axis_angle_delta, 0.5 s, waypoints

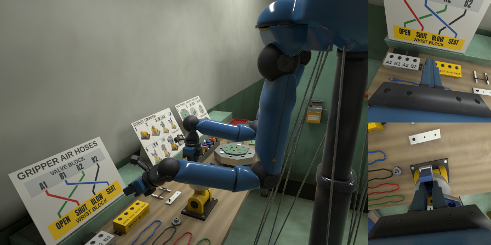R 447 72 996, -1 0 -100, 3 -100 0, 17. L 539 405 1039, 82 5 -57, 5 -100 0, 0. Base. Camera -56 989 1542, 49 -82 -29, -86 -50 -3

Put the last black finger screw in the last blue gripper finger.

right position: 0.6 -1.2 5.2; rotation: 0.48 -0.87 -0.03 7.7
left position: 0.7 -10.3 -5.1; rotation: 0.39 0.40 -0.83 37.9; gripper: 2.6
base: 0.0 0.0 0.0
